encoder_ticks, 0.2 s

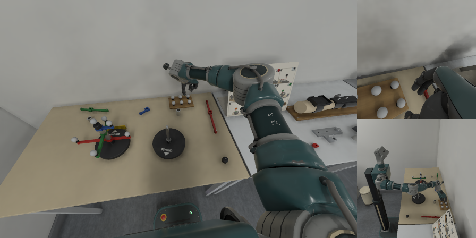R joints 90 19 -109 60 61 -77 99, 723 -154 128, 1 0 -100, 64 -77 0, 40, tips 15 19 124, 24 75 125, 6 74 125, -10 41 66, -21 39 60. Torso joints 794. Base. Head -8 52. Camera 130 -14 628, 61 -8 -79, -14 -99 0
3075,2268,811,2728,2745,1174,3180,40,15,19,124,24,75,125,6,74,125,-10,41,66,-21,39,60,794,0,0,2048,1957,2639

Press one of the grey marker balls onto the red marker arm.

3053,2272,808,2707,2730,1198,3180,40,15,19,124,24,74,125,6,74,125,-10,41,66,-21,39,60,794,0,0,2048,1958,2639
